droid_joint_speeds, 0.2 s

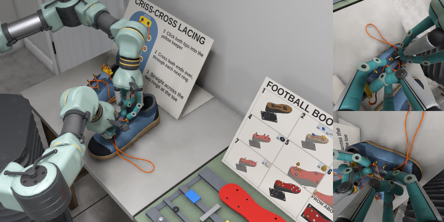R joints 106 34 -98 118 -112 66 47, 487 -19 108, 28 44 -85, -85 -29 -43, 7, tips 0 24 114, 5 1 144, -5 1 144. L joints 104 19 -95 76 -87 97 -118, 528 8 128, -17 -35 -92, -77 -53 35, 21, tips 0 -28 101, 12 -7 147, -12 -7 146. Torso joints 203. Base. Camera 533 -887 1000, 10 71 -70, 99 -14 0

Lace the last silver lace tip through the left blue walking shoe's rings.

[-0.01, 0.00, 0.00, -0.01, 0.00, 0.00, -0.01, 0.89, 0.000, 0.000, 0.000, 0.000, 0.000, 0.000, 0.000, 0.000, 0.000, 0.00, 0.00, 0.00, 0.00, 0.00, 0.00, 0.00, 0.85, 0.000, -0.001, 0.008, 0.000, 0.000, 0.000, 0.000, 0.000, 0.000, 0.000, 0.000, 0.000, 0.00]
